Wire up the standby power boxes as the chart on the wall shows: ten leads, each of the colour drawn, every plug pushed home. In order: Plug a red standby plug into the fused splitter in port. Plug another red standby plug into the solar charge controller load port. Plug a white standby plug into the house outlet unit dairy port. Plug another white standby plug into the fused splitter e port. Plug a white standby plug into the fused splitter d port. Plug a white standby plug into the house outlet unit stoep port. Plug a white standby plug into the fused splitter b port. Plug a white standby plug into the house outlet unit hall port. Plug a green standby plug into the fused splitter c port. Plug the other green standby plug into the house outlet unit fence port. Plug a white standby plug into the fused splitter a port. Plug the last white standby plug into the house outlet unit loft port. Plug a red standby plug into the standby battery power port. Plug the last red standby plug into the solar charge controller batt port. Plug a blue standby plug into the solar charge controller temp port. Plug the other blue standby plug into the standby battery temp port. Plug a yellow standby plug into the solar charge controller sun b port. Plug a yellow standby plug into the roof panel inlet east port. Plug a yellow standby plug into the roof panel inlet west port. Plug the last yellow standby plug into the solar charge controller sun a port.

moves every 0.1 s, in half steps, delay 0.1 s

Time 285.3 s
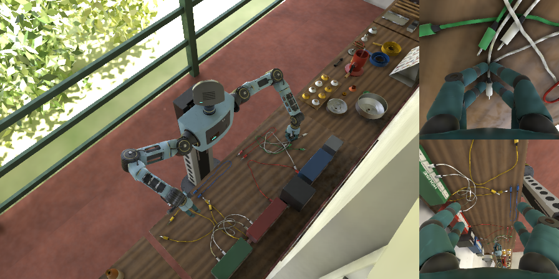C558 R456860381521596516442499581088t519448631i519552631m481552631r481448631e387812422 L620940529498600495404500528000t519507632i519491632m481487631r481513631e582839578

Lt500494497i500508496m500505498r500494498
Lt500486492i500519490m500516493r500483493
Lt500480488i500528483m500525487r500475487
Lt500478488i500531481m500527486r500473485
Lm500526486r500473485
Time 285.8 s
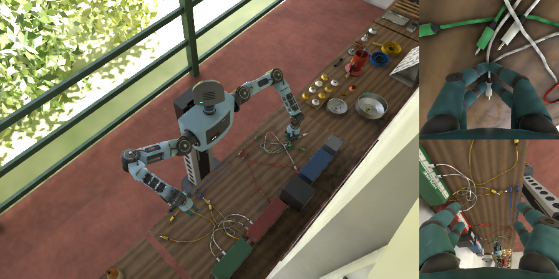C558 R456860381521596516442499581088t519448631i519552631m481552631r481448631e387812422 L620940529498600495404500528000t519506632i519492632m481489630r481511631e582839578

hold
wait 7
L502484499
L501464494
L496432486500504500500
L485404474500512500500
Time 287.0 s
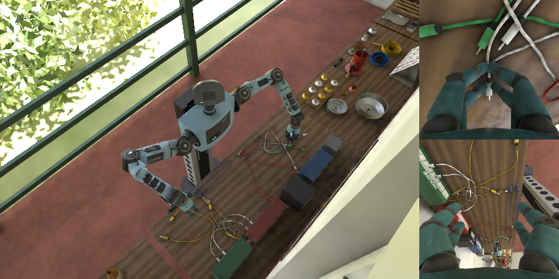C558 R456860381521596516442499581088t519448631i519552631m481552631r481448631e387812422 L621938529498600495404500528000t519505632i519492632m481490630r481511631e582838579

L467380457500536500500
L447368442502562499500
L435366433502588499500
L432370430502606499500
L430376431503616501500
